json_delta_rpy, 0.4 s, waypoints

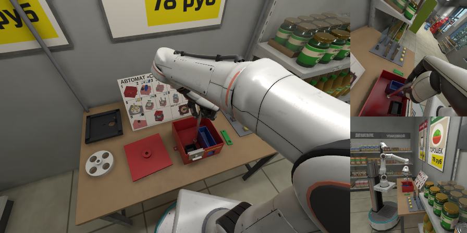R 447 144 234, 1 0 -100, 30 -95 0, 2, tips 21 48 177, 23 80 179, 8 61 106, -14 57 94, -30 55 85. Base. Camera 16 172 722, 63 12 -77, 19 -98 0

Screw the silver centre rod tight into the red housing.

{"arm": {"position": {"x": 0.5, "y": 2.5, "z": -1.1}, "rotation": {"roll": 0.0, "pitch": 0.6, "yaw": -51.7}, "grip": 0.00, "thumb": {"thumb_x": 0.8, "thumb_y": 11.5, "thumb_z": -3.1}, "index": {"index_x": 1.7, "index_y": -9.8, "index_z": -4.2}, "middle": {"middle_x": 0.3, "middle_y": 0.2, "middle_z": -6.5}, "ring": {"ring_x": 0.0, "ring_y": 0.0, "ring_z": -5.6}, "little": {"little_x": 1.6, "little_y": 1.3, "little_z": -5.4}}, "base": {"forward": -0.1, "left": 0.1, "turn_left": 0.0}}
